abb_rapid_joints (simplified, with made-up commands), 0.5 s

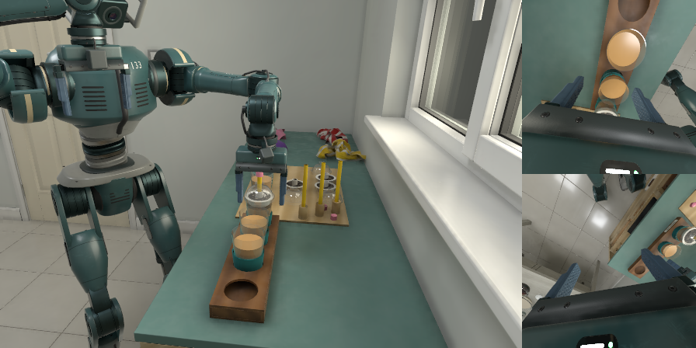R joints 123 38 -90 112 -58 99 -103, 350 -121 392, 0 0 -100, 0 100 0, 110. L joints 87 26 -89 71 -92 89 -2, 563 149 178, 0 0 -100, -74 -68 0, 87. Torso joints 410. Base. Camera 1137 -350 530, -71 61 -36, 65 76 1
T_ROB_R: MoveAbsJ [122.7,38.1,-89.7,112.3,-58.1,98.7,-103.2], v10, fine, tool0;
T_ROB_R: g_MoveTo 110.0;
T_ROB_L: MoveAbsJ [87.2,26.2,-88.9,71.4,-92.4,88.9,-2.3], v10, fine, tool0;
T_ROB_L: g_MoveTo 87.0;
Set_torso [410.3];
Set_base [0.0,0.0,0.0];

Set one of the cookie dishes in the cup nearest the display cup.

T_ROB_L: MoveAbsJ [90.4,46.8,-86.3,87.6,-89.4,94.1,-6.6], v300, fine, tool0;
T_ROB_L: g_MoveTo 39.5;
Set_base [-0.2,0.0,0.0];
